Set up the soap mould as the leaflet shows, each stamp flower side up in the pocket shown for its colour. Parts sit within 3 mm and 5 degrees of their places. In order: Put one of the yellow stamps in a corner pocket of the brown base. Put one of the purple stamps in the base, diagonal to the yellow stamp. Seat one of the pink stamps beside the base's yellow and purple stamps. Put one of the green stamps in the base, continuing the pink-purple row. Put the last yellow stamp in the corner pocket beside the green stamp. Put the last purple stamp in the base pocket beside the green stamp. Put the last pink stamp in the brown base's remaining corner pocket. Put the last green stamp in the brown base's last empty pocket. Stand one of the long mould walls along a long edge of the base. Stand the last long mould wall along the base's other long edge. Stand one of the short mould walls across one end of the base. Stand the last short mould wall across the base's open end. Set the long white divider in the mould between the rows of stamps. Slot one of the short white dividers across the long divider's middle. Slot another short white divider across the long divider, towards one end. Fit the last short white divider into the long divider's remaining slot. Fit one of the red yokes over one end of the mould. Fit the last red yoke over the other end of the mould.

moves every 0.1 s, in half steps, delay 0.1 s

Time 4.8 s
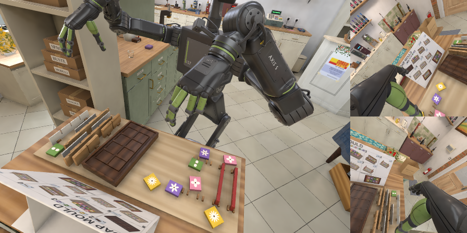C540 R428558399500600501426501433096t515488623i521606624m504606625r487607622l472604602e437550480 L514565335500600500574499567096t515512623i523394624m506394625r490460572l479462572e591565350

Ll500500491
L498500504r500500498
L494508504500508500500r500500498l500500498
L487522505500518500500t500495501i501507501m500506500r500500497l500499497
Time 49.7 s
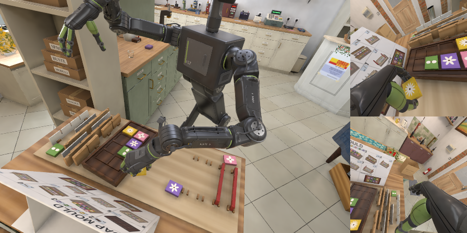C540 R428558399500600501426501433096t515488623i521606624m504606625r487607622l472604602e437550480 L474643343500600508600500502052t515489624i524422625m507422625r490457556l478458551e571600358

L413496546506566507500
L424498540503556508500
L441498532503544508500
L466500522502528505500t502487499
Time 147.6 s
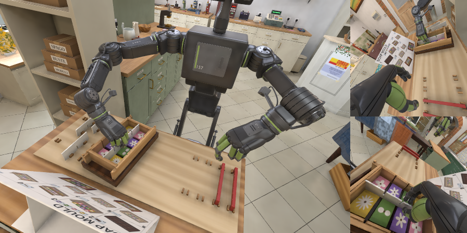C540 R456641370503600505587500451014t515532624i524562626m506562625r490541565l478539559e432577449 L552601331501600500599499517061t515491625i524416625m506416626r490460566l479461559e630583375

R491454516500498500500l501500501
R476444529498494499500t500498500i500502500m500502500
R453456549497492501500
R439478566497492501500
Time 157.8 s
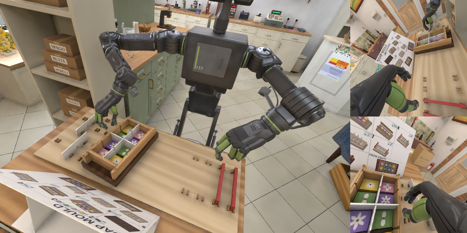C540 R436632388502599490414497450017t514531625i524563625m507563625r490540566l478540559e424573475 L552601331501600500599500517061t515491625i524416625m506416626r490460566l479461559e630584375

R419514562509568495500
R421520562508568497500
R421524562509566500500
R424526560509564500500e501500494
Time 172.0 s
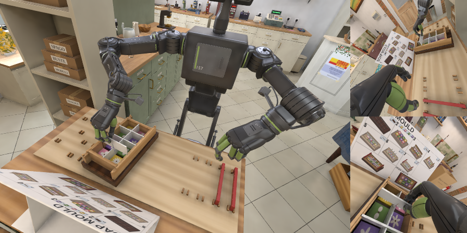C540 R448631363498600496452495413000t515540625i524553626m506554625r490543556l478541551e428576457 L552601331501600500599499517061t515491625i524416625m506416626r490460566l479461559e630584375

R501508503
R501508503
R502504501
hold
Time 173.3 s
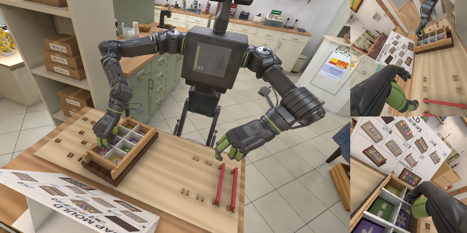C540 R448641363498600496452495413000t515540625i524553626m506554625r490543556l478541551e429579457 L552601331501600500599499517061t515491625i524416625m506416626r490460566l479461559e630584375

R501500503t500499500i500501500m500501500
Rt500497500i500504500m500503500
Rt500495500i500506500m500505500
Rt500493499i500508499m500508499r500498504l500500503
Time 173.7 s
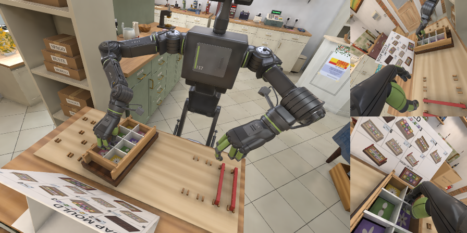C540 R448642363498600496452495413004t515537625i524556626m506557625r490543556l478541551e429579457 L552601331501600500599499517061t515491625i524416625m506416626r490460566l479461559e630584375

Rt500495500i500505500m500504500l500499503
Rt500498500i500502500r500498507l501498506
Rr500500504l500499503
Rr500500504l500500503
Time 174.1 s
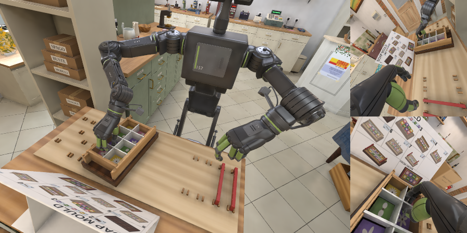C540 R448642363498600496452495413015t515532625i524562626m506562625r490541562l479540556e429579457 L552601331501600500599499517061t515491625i524416625m506416626r490460566l479461559e630584375

Rr500500502l500500502
Rr500500502
Rr500500502l500500502
R501496503 L504498502
R501484503r500499501l501500501 L514492504
R504470502 L531486505
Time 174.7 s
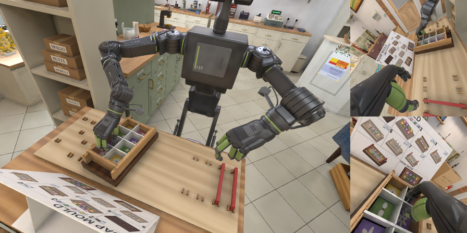C540 R448642364498600496452496413014t515532625i524562626m506562625r490541566l478540559e429579457 L553601331501600500599499517061t515491625i524416625m506416626r490460566l479461559e631583375

R513448500500494500500 L560486508
R528434496500486500500 L587490512
R560448488502472501500 L603494515
R595474480502460501500t500495500i500505500m500505500 L608498514
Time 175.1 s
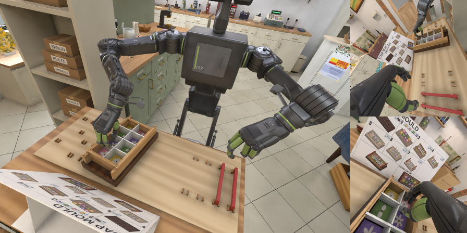C540 R451631363498600496458495409014t515532625i524562626m506562625r490540566l479540559e429575456 L566598333500600500599500517061t515491625i524416625m506416626r490460566l479461559e643584380

R608492475502454501500t500494500i500506500m500506500e517494453 L606500514
R608498475502454501500 L602502512
R608502477502454501500 L587504512
R608504477502454501500 L567504511
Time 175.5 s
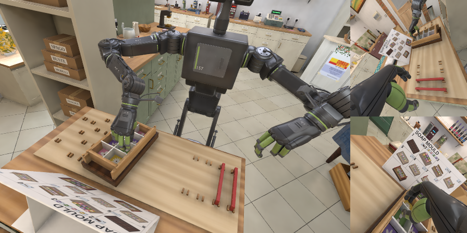C540 R474630358499600497490497401025t515527625i524567626m506567625r490540566l479540559e433575445 L589599335500600500599500517061t515491625i524416625m506416626r490460566l479461559e657583389

R605506478500454500500 L542506508
R605506478500454500500 L522504506
R607508479503454499500e546502438
R607510479503454499500e550500439 L499498502
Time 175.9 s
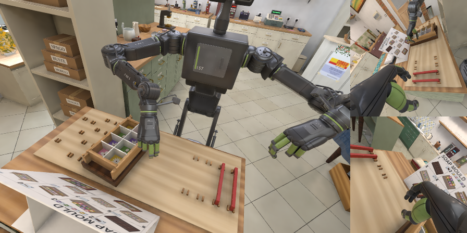C540 R498631353499600498525498403026t515526625i524567626m506567625r490540566l479540559e442576433 L597600336500600500599500517061t515491625i524416625m506416626r490460566l479461559e661583393

R605510478500454500500e556506440
R604512480500456500500e563512441
R604512480500456500500e568514443
R604514480501454498500e577514443
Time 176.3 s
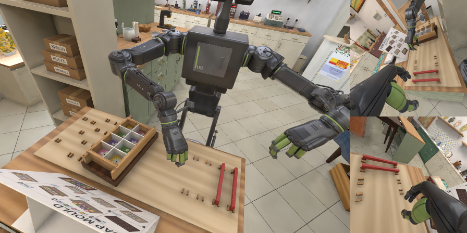C540 R521634348499600499556500417026t515526625i524567626m506567625r490540566l479539559e455578420 L597601336500600500599500517061t515491625i524416625m506416626r490460566l479461559e661583393

R607514479501454498500
R604516480500454500500
R602518479498454499500
R600520480499456497500
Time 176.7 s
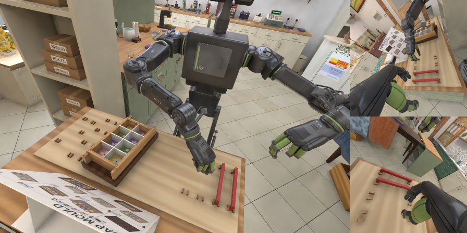C540 R544638343500600500581500441026t515526625i524567626m506567625r490540566l479539559e475583410 L597601336500600500599500517061t515491625i524416625m506416626r490460566l479461559e661583393

R586520485500462500500
R567520489500468500500
R537516495498480499500
R515510500498490499500
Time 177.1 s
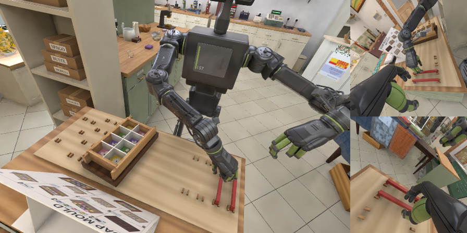C540 R562643339501600501593500464026t515526625i524567626m506568625r490540566l479539559e495587406 L597601336500600500599500517061t515491625i524416625m506416626r490460566l479461559e661583393

R502502501
hold
hold
hold
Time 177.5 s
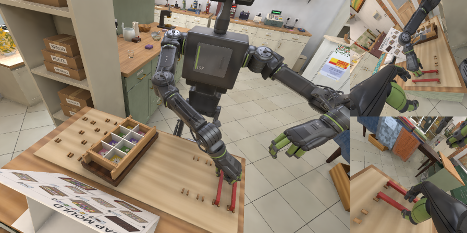C540 R562644339501600501594500467026t515526625i524567626m506568625r490540566l479539559e496587406 L597600336500600500599500517061t515491625i524416625m506416626r490460566l479461559e661583392

R498498504
hold
R496498505
R494498504
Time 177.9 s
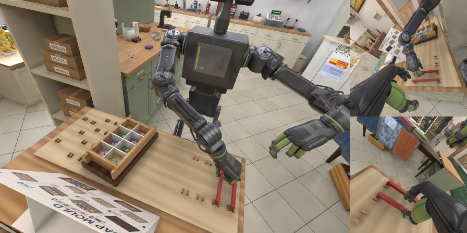C540 R563644339501600500594500466026t515526625i524567626m506568625r490540566l479539559e496587406 L597601336500600500599500517061t515491625i524416625m506416626r490460566l479461559e661583393

hold
hold
hold
R497518505
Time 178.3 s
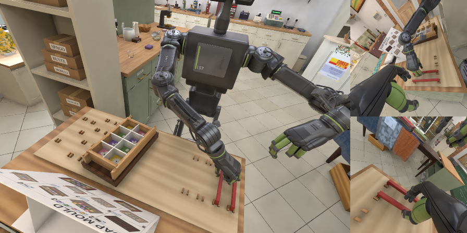C540 R562644339501600500594500466026t515526625i524567626m506568625r490540566l479539559e496587406 L597601336500600500599500517061t515491625i524416625m506416626r490460566l479461559e661583393

R497536505
R497536505499498502500
R498522504t500507500i500493500m500495500
R498510504
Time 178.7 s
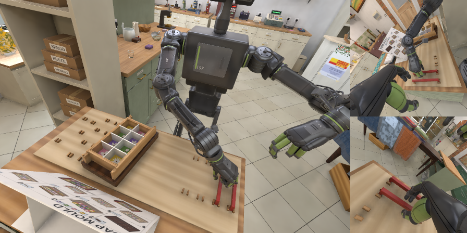C540 R562651339500600500594500467024t515528625i524566626m506567625r490540566l479539559e498591407 L597601336500600500599500517061t515491625i524416625m506416626r490460566l479461559e661583393

Rt500507500i500493500m500495500
Rt500505500i500495500m500495500
Rt500502499i500498499m500499499
Rt501506498i499496499m500497499r500500499
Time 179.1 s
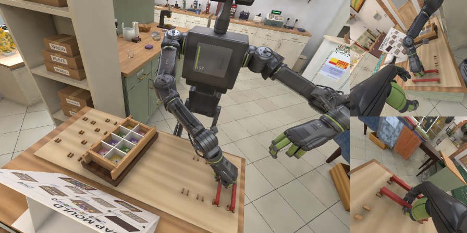C540 R562652339500600500594500467010t515534625i524559626m506560625r490540566l479539559e498591407 L597601336500600500599500517061t515491625i524416625m506416626r490460566l479461559e661583393

R499494502t501510497i499494498m500497498r500500497l500500497
R499484502t501510497m500496499
R496470505500504500500i499493498r500500497e489480495
R473450505500516500500r500500497l501500498e453470498
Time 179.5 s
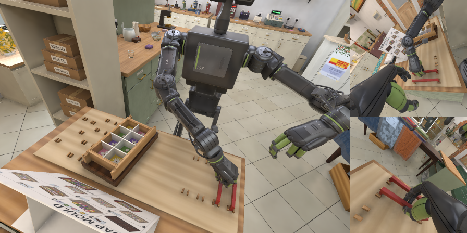C540 R562649339500600500594500466008t515536624i524559626m507560625r490540563l479540557e496589406 L597601336500600500599500517061t515491625i524416625m506416626r490460566l479461559e661583393

R447436506500528500500l501501498e421464505
R420440507500538500500m499496498r500500497l501501498e403462515
R404452508501542498500r500500497l500500498e405468520
R397464508501542498500e410470529
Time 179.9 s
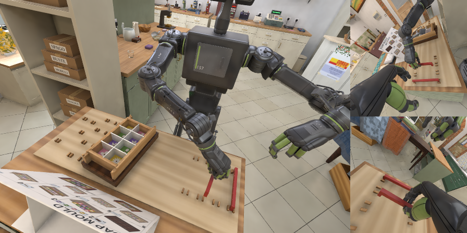C540 R546637340500600500582500443008t514536624i524558626m506560625r490540560l479540554e476581409 L597601336500600500599500517061t515491625i524416625m506416626r490460566l479461559e661583393

R395470509500542500500r500501498l500500498
R395474509500542500500
R393476508500542500500
R393480508500542500500r499501499l500501499
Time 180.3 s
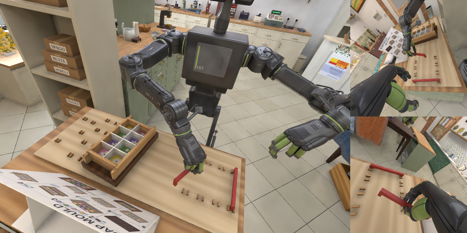C540 R523632341500600500561500421008t514536624i524558626m506559625r491541558l479540552e459576417 L597601336500600500599500517061t515491625i524416625m506416626r490460566l479461559e661583393

R392480510502542501500e447478537
R390482509504542500500e451476539
R391482507505542498500r500501499l500501499
R391488507511542496500
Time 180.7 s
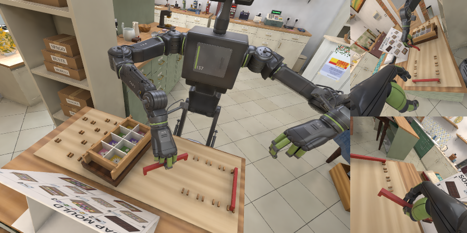C540 R500629342501600502533502406008t514536624i524558626m506559625r490542557l478541551e447572426 L597601336500600500599500517061t515491625i524416625m506416626r490460566l479461559e661583393

R392484505513542495500
R391490507514542498500
R389490506514542498500e485484517
R389492506514542498500
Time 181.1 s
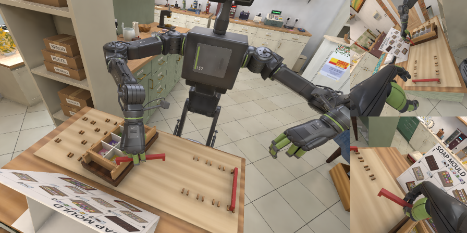C540 R477627343506599512502511401008t514536624i524558626m506559625r490542556l478542551e442570432 L597601336500600500599500517061t515491625i524416625m506416626r490460566l479461559e661582393

R389494506515542500500
R390502509517542501500
R394498506516540503500
R409504506514534504500
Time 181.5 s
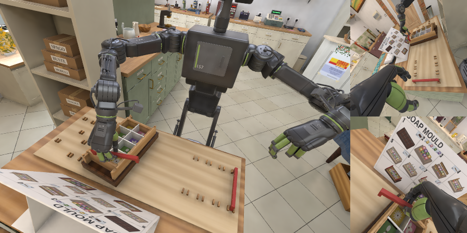C540 R453626343511597521472523407008t514536624i524558626m506559625r490542556l478542551e441568432 L597601336500600500599500517061t515491625i524416625m506416626r490460566l479461559e662582393

R429506505512528503500
R458508505507518503500
R481508502504508502500
hold
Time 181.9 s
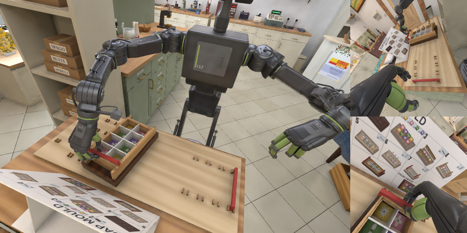C540 R443628344512596525458528414008t514536624i524558626m506559625r490542556l478542551e443569430 L597601336500600500599500517061t515491625i524416625m506416626r490460566l479461559e662582393

R499500502
R501498503499500502500
hold
hold
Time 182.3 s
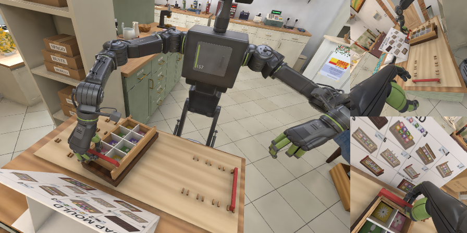C540 R443629344512596525458528414008t514536624i524558626m506559625r490542556l478542551e443569430 L597600336500600500599500517061t515491625i524416625m506416626r490460566l479461559e662582393

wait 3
R501498503
hold
hold
R501500503501502498500
R503504503503506499500
R503508503504510500500
R503510503504508500500
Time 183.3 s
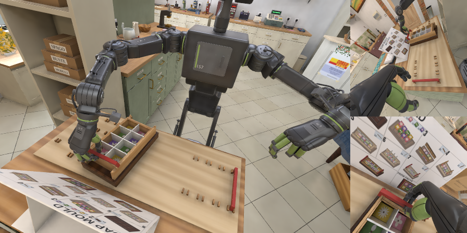C540 R443630344513596526455529415008t514536624i524558626m506559625r490542556l478542551e444569429 L597600336500600500599500517061t515491625i524416625m506416626r490460566l479461559e662582393

R501510503504504500500t502508498i498494498m500495498r500501499
R498508504
R501508503
R501508503
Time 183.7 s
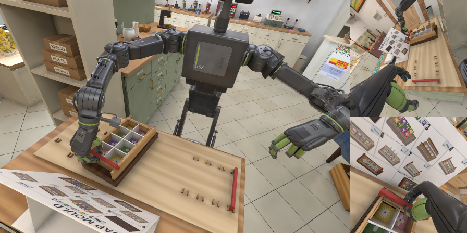C540 R443632344514595528453531417008t515535624i523558626m506559624r490543556l478542551e446570428 L597601336500600500599500517061t515491625i524416625m506416626r490460566l479461559e662582393

R501510503
R498510504
R498510504t502508498m500497499
R499508502
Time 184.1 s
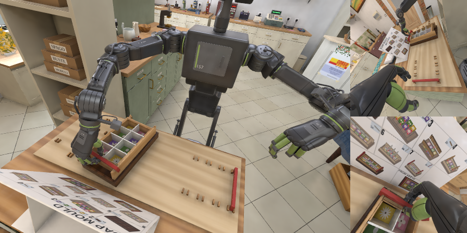C540 R443635344514595528453531417008t515535624i523558626m506559624r490543555l478542551e446572428 L597600336500600500599500517061t515491625i524416625m506416626r490460566l479461559e662582393

R498506499t501507498i499495498
R497504497
R497502497r500500501
R498502499497500501500m500498499l500499501
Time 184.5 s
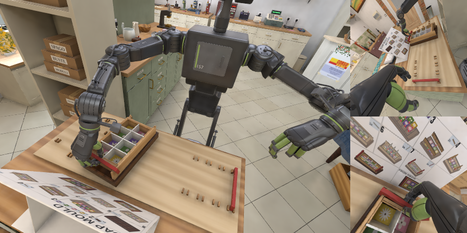C540 R443636343514595528453531417008t515535624i523558625m506559625r490543556l478542551e447573426 L597600336500600500599500517061t515491625i524416625m506416626r490460566l479461559e662582393

R499502502492500503500
R499502506489502506500
R500500509486502507500t502509498m500497499
R503500508486500507500t502509497m500497498l501501499
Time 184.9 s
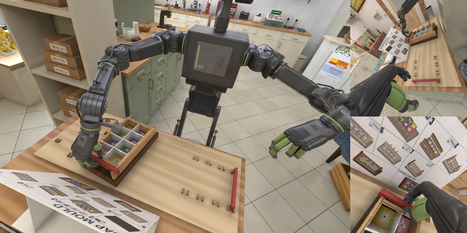C540 R443637343511597522452525416008t514535624i523557625m506559624r490543557l478541552e444573430 L597600336500600500599500517061t515491625i524416625m506416626r490460566l479461559e662582393

R502500505m500496498r499500499
R500500504497500501500
R501498503
hold
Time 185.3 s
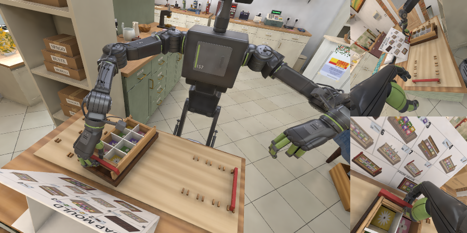C540 R443638343509598517451519415008t514535624i523558625m507559624r490543556l478542551e442573432 L597601336500600500599500517061t515491625i524416625m506416626r490460566l479461559e662582393

Rt501506498i500497499m500497499
Rt500502500i500499500m500499500
Rt500499500i500501500m500501500
Rt500497500i500503500m500504500
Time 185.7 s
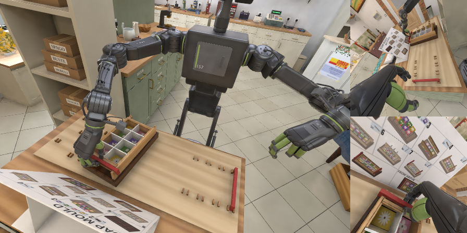C540 R443638343509598517451520415009t514534624i524558626m507559625r489543556l478542551e442573432 L597600336500600500599500517061t515491625i524416625m506416626r490460566l479461559e662582393

Rt500495500i500507500m500506500r500500501
Rt501494500m500506500r501497503l500499501
Rt501496500m500502501r500498506l501498505
Rr500498505l501498504
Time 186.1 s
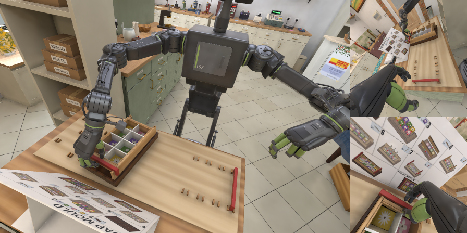C540 R443637343509598517451520415021t515529624i524565626m507565625r490541558l478541551e442573432 L597600336500600500599500517061t515491625i524416625m506416626r490460566l479461559e662582393

Rm500500501l501498506
Rr500500502l500499504
Rr500500502l500500504
Rr500500502l500500502
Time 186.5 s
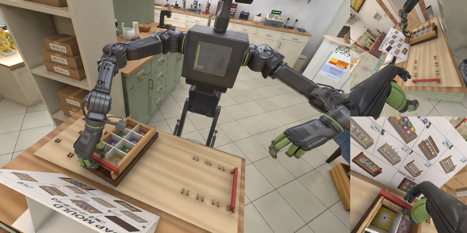C540 R443637343509598517451520415022t515528624i524565626m507565626r490540563l479539558e442573432 L597600336500600500599500517061t515491625i524416625m506416626r490460566l479461559e662582393

Rr500500502
R498496504r500500502
R498486504
R501472503497500501500
R501456503489500506500
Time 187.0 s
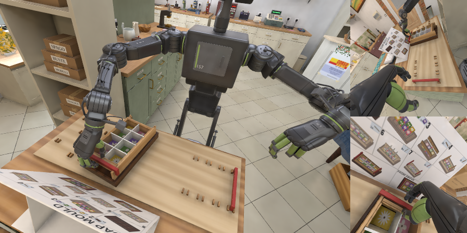C540 R443636343509598517451519415022t515528624i524565626m507565626r490540566l479539559e441572433 L597601336500600500599500517061t515491625i524416625m506416626r490460566l479461559e662582393

R500450504482500510500e480474524
R501456507481500509500
R501470507481500509500
R502488505487500505500
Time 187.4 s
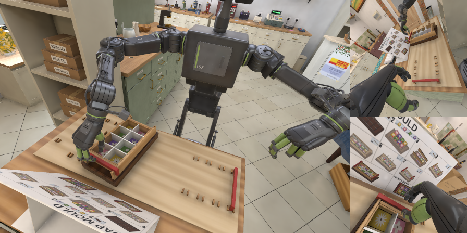C540 R443627344503600505450506413022t515528624i524565626m507565626r490540566l479539559e437568439 L597600336500600500599500517061t515491625i524416625m506416626r490460566l479461559e662582393

R501500503494500504500
hold
hold
hold
